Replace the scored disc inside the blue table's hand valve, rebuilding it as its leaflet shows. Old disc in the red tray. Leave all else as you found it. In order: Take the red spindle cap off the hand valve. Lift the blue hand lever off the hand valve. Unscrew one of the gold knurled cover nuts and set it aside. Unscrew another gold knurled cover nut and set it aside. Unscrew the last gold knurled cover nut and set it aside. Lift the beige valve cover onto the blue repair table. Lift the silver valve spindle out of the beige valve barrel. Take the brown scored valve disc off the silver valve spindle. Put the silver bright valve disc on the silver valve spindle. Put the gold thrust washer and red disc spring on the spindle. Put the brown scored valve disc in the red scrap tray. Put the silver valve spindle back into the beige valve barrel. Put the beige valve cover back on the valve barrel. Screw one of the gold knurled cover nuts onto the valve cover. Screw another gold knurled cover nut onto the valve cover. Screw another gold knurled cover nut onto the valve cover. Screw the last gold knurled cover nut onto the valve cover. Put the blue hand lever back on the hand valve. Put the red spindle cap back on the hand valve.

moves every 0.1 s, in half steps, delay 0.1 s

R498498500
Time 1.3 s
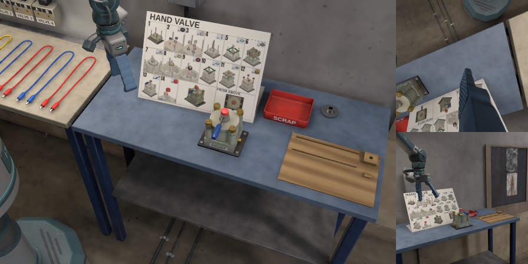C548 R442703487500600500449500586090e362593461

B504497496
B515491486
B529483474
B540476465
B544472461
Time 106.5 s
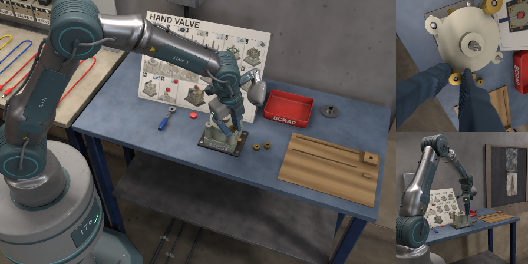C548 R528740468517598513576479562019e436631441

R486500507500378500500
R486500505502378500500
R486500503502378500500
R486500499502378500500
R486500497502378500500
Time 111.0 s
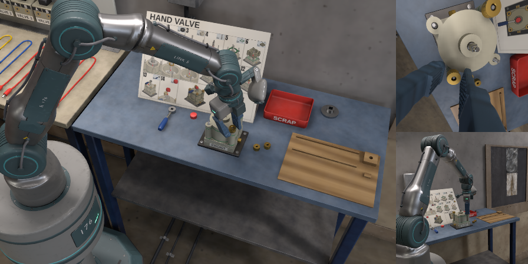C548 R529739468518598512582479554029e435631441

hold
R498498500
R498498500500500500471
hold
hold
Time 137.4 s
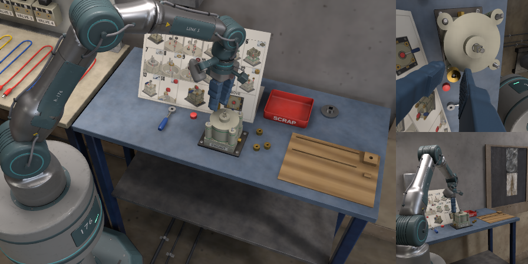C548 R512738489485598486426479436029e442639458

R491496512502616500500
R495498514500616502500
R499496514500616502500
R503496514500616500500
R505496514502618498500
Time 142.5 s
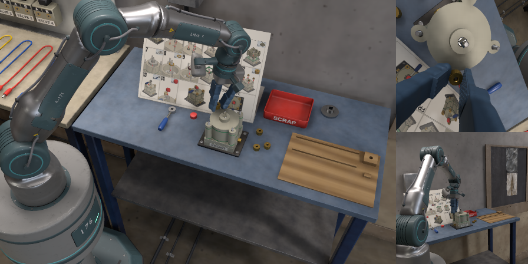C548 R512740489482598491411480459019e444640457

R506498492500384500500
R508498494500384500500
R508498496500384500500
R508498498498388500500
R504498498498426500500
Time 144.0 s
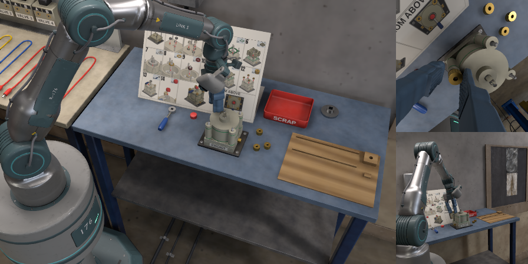C548 R515740488505598480524480405029e436635459

R490486494500566500500
R486492499500598500500
R484498503500616500500
R484496507500620500500
R484496509500620500500
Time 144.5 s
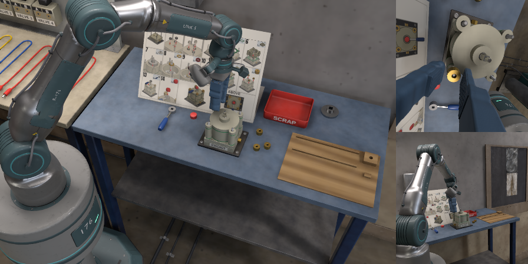C548 R513738488490598482451480415029e440638459

R486496511500618502500
R489498513500618502500
R495498514502618500500
R497496516502618500500
R501494514502618500500
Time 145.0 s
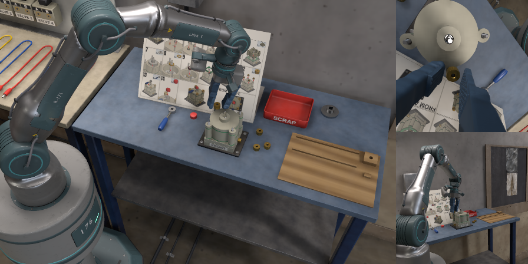C548 R511738491480598501402480503029e443639456

R505496514500618500500
R507498512500620500500
R508498510500620500500
R510496506500618500500
R512496503500618498500
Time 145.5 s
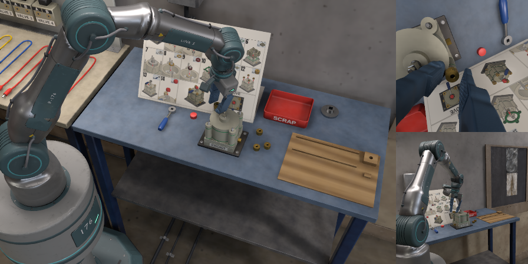C548 R513738494490598518457479588029e439635451

R514496499500618498500
R512496497500618498500
R512496493500618500500
R512496491500616500500
R509498488500612498500
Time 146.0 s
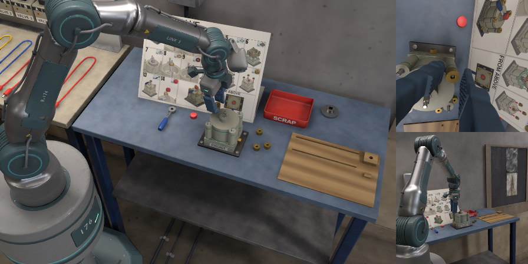C548 R517738494511598517557479580029e432630450

R503502488498598498500
R499508488500580498500
R498510492500550500500
R498504496500522500500
R498498498
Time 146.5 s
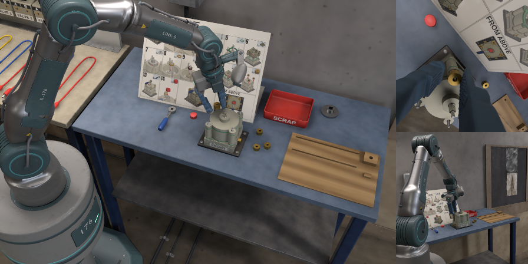C548 R518740492520598506595479525029e430629452

hold
R496496498500498500471
hold
hold
hold
hold
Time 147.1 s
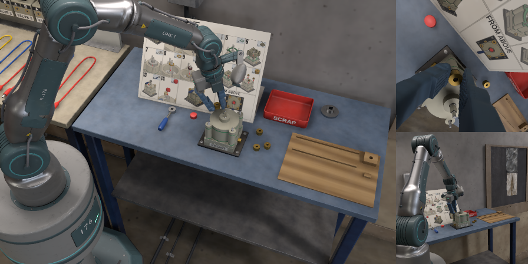C548 R518740492520598506595479525019e430629452

R498496502500470500500
R496496506500428500500
R494496508500400498500
R492496508500390498500
R490496506502386498500
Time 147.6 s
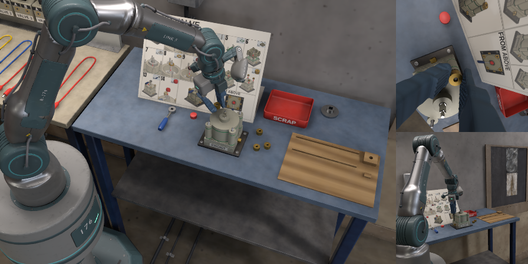C548 R517740493515598513576480562019e431629450

R488496505502382498500
R488496503502382498500
R488496501502382498500
R488496499502380498500
R488496497502380498500
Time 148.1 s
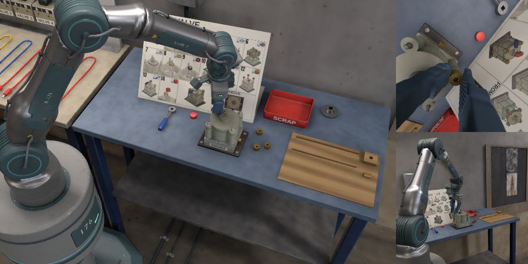C548 R514740494496598520485480597019e437633450

R490494494502380500500
R492494492502382500500
R494494490502382500500
R493496488502380500500
R495498488500380500500
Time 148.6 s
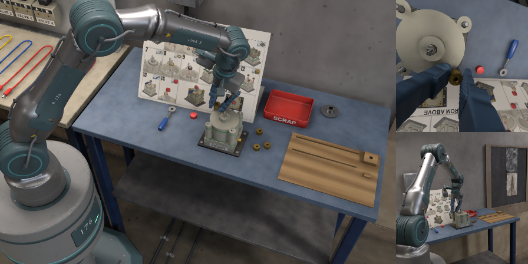C548 R512739492481598507408480533018e443638454

R499498488500382500500
R501496488500382500500
R503496488500382500500
R506496490500382498500
R508498492498382498500
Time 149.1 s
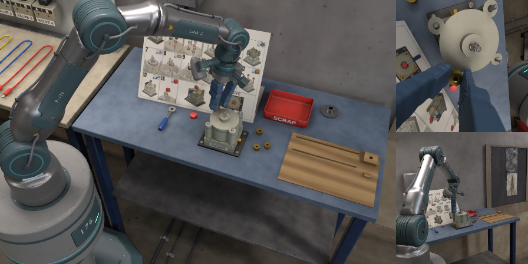C548 R513739489485598487428480434018e443640458

R508498494498382500500
R508496496500382500500
R506494498500404500500
R502490498500450498500
R498486498
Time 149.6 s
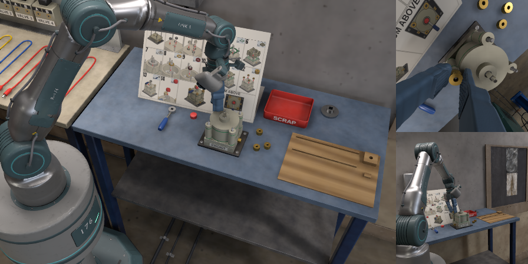C548 R516739488504598480518480404018e437636459

R496482498500498500500
R496476498500500500500
R498470498
R498462494500518500500
R497456488500552500500
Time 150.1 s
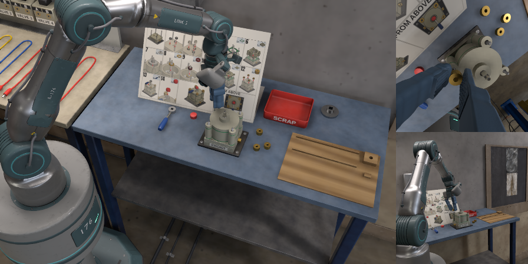C548 R516734488506598480525479405018e435634458

R505458478500584500500
R514474463500600502500
R524490453500606502500
R526498451500608502500
R528498453500608500500
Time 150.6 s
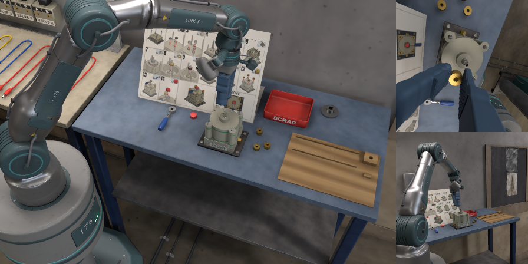C548 R519727481491598482456480413018e441637455

R530498455500608500500
R530500457500608500500
R532508458500608500500
R532518460500608498500
R532530464500608498500
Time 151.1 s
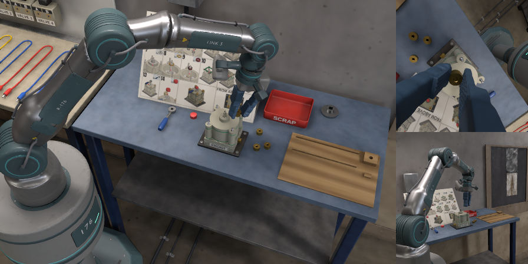C548 R528728469479598498403479489018e451643447

R531540470500608500500
R527548479500608500500
R523554483500608498500
R519556487500608498500
R518558491500608498500
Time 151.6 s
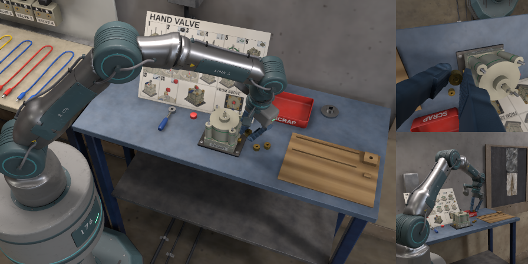C548 R536740462486598516437479575018e455646439

R518560493500608498500
R514558493500602498500
R510550496498590498500
R506544496498566498500
R502540498498534498500
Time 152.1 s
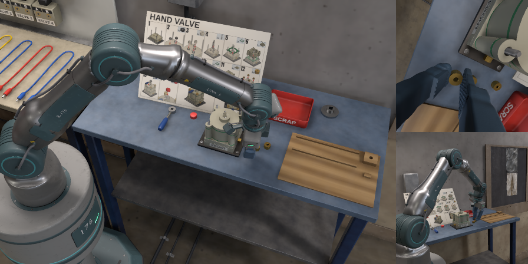C548 R540756460504598521523479595018e455645437

R498534500
R498524500
R496514500
hold
hold
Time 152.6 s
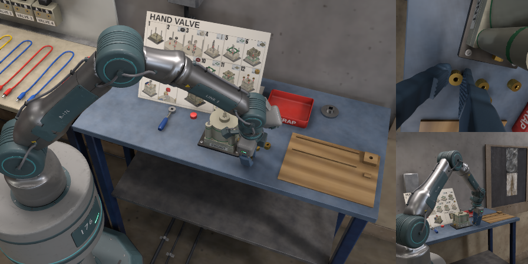C548 R541764460508598519537479591018e457647438

R498496498500500500524
hold
hold
hold
hold
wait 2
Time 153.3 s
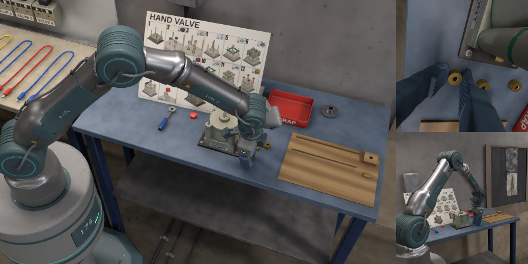C548 R541764461508598519537479591026e457647438

hold
R494506494
R496490496502500500500
R494470498502496500500
R492436502500470500500
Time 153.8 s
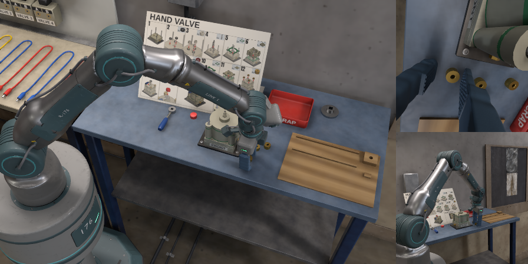C548 R541763461508598519537480591042e456647438

R486410507496438500500
R481392511494416500500
R471388513492408500500
R457390524492404498500
R444402537494402498500
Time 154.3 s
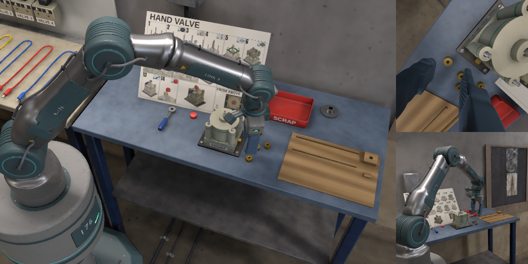C548 R537741463498599517484483597043e450641439

R428432554494402498500
R419466564494404496500
R423496560496414496500
R440514545496428496500
R465542524498456498500
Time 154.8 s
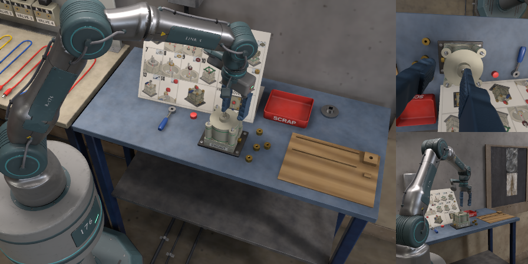C548 R520727476492600506415491552043e438633446

R486562509
R498558500
R500534498
R498512498
R500502498
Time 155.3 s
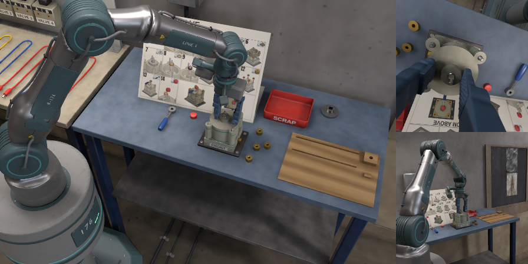C548 R516739480492600503407492535043e439634449

hold
hold
R498496498500500500477
hold
hold
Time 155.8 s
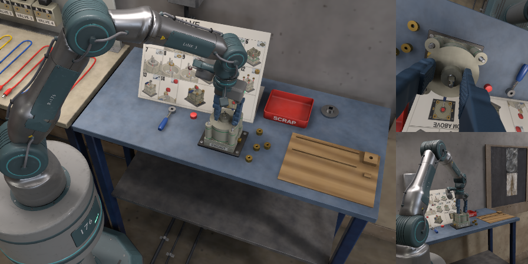C548 R516740479492600503407491535042e440635449

hold
hold
R498486498
R498474498
R498456498
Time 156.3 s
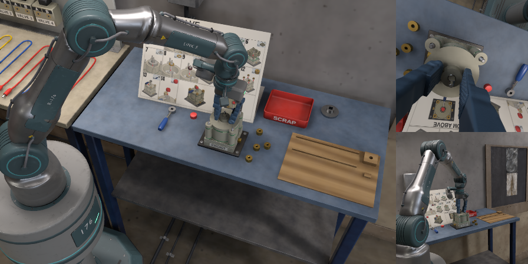C548 R517739479492600503407491535031e440635449

R496446500
R498440500
R494438500
R466450506
R433468513
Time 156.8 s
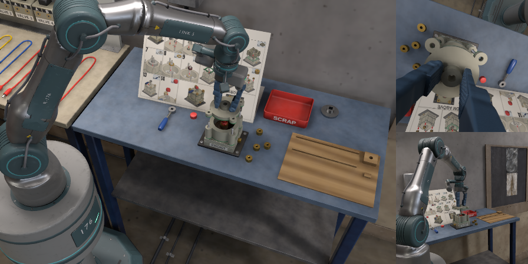C548 R516725480492600503407491535031e436632447

R405494521
R393518521
R397546521
R409566518
R431586515
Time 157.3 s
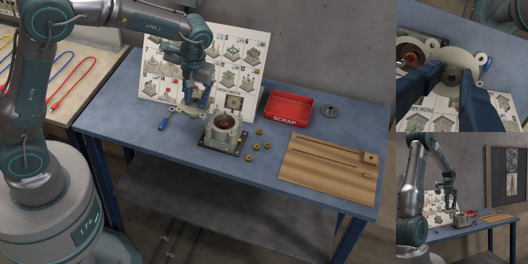C548 R492730485493600503407492535031e420624446

R450598510
R470596505
R484584501
R492562498
R496544500
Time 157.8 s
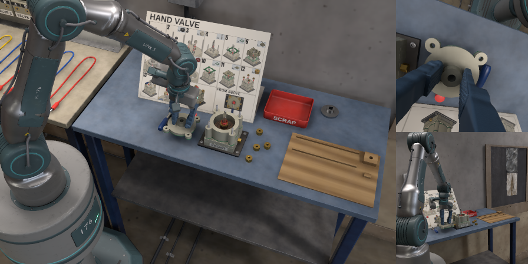C548 R482755487491600503407491535031e424626451

R498528500
R498518498
R498506498
hold
hold
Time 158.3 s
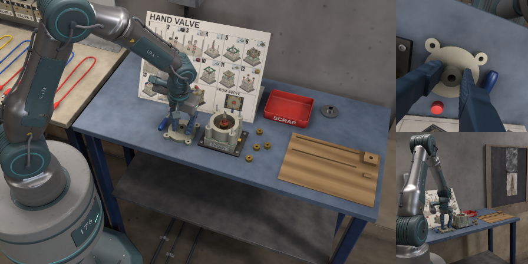C548 R482761487492600503407491535031e428629453

R498500500500500500510
R498498500500500500505
hold
hold
R498490498
R496474498
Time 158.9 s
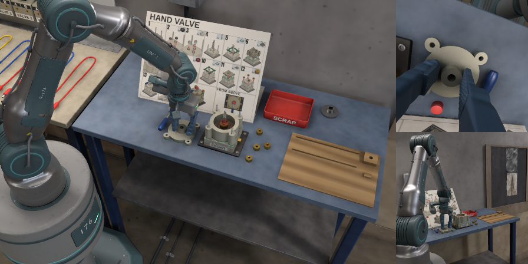C548 R482761487492600503407491535036e428629453

R496448498500500498500
R500420498500500496500
R514400495500500496500
R534392490498500496500
R557400485498500496500
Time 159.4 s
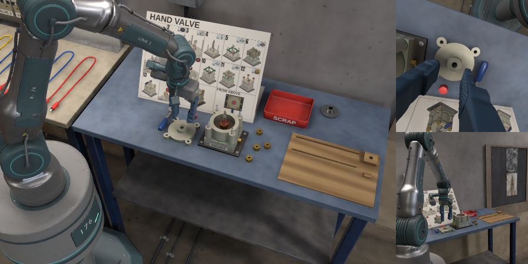C548 R484743487494600503407494535036e420624449

R579418480498500496500
R595440475498500496500
R607460473496500496500
R603480473496500494500
R587502476
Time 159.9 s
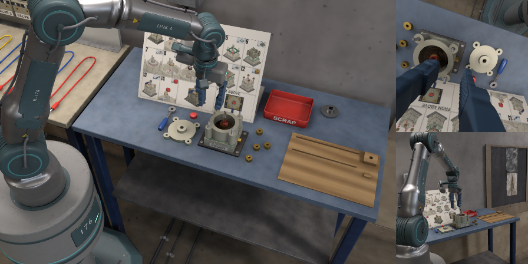C548 R508726481498600501406498535036e425626447

R559524483500500496500
R530546491500500496500
R508556498
R498550500
R496540500
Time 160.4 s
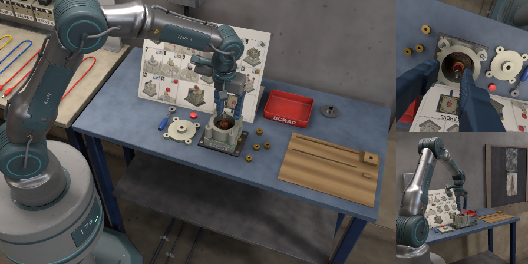C548 R519736479500600500406500535036e436632448

R498528498
R498518498
R500508498
R500500498
hold
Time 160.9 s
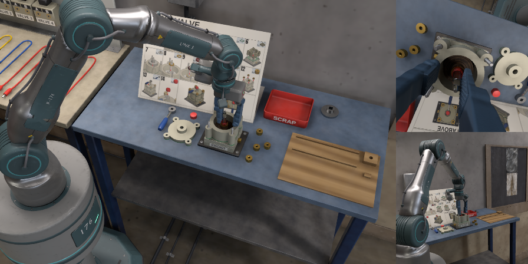C548 R519742479500600500406500535036e438634449

hold
R498498498
hold
hold
R498496498500500500463
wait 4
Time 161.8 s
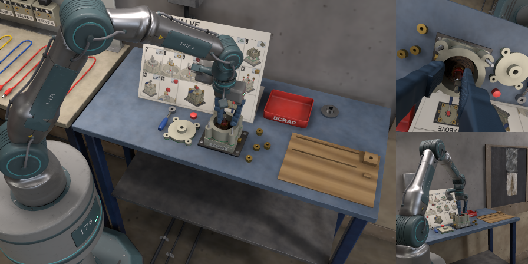C548 R519742478500600500406500535018e438634449

R498498500
hold
R498490500
R498480498
R498458498
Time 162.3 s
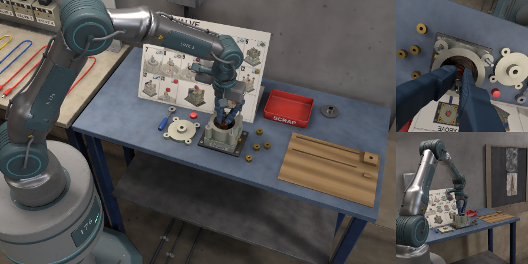C548 R519742479500600500406500535010e438634449

R498436498
R496414498
R496408498
R496420500
R494440500500498500500
